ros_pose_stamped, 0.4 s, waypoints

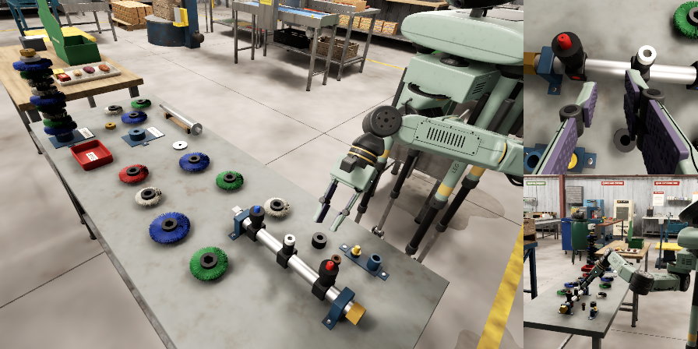R 746 153 151, 61 19 -77, 30 -96 0, 28. Base. Camera 1126 441 617, -44 -66 -61, -85 52 5
pose: {position: {x: 0.7460, y: 0.1530, z: 0.1506}, orientation: {x: -0.929, y: -0.141, z: -0.338, w: 0.050}}
gripper: {position: 0.0277}
base: {forward: 0.0000, left: 0.0000, turn_left: 0.000}

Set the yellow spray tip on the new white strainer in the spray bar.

pose: {position: {x: 0.6683, y: 0.1832, z: 0.1154}, orientation: {x: -0.923, y: -0.184, z: -0.330, w: 0.069}}
